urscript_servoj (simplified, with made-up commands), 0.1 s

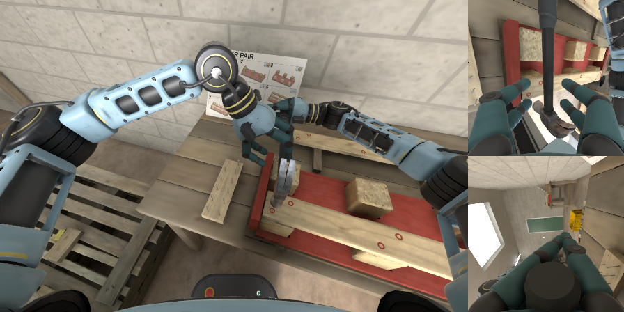R joints 73 46 -84 71 -3 53 -98, 603 -98 184, 20 98 -3, -7 -1 -100, 0, tips 19 22 128, 19 31 141, -19 11 140, -19 -10 140. L joints 88 21 -72 102 -75 74 -22, 387 -95 215, -13 -56 -82, -18 -80 57, 45, tips 19 31 131, 19 -31 131, -19 -31 131, -19 31 131. Torso joints 632. Base. Head 0 50. Camera 132 -1 515, 63 0 -77, 0 -100 0
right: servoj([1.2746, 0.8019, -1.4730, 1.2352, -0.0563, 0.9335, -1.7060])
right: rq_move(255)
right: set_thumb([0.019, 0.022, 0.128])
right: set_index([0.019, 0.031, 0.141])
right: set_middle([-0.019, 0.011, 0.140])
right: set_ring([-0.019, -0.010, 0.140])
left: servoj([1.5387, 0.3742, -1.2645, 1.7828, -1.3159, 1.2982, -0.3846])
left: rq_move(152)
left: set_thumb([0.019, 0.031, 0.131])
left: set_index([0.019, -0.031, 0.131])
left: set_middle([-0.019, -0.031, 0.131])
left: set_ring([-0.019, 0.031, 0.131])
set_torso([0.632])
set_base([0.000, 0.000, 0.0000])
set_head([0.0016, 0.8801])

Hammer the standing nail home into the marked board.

right: servoj([1.2924, 0.8051, -1.4908, 1.2397, -0.0592, 0.9305, -1.6507])
right: set_thumb([0.019, 0.054, 0.093])
right: set_index([0.019, -0.030, 0.119])
right: set_middle([-0.019, 0.001, 0.137])
right: set_ring([-0.019, -0.010, 0.139])
left: servoj([1.5276, 0.3493, -1.2794, 1.7623, -1.3247, 1.2843, -0.3736])
left: rq_move(168)
left: set_thumb([0.019, 0.027, 0.131])
left: set_index([0.019, -0.028, 0.131])
left: set_middle([-0.019, -0.027, 0.131])
left: set_ring([-0.019, 0.028, 0.131])
set_base([0.000, 0.000, -0.0002])
set_head([0.0004, 0.8805])
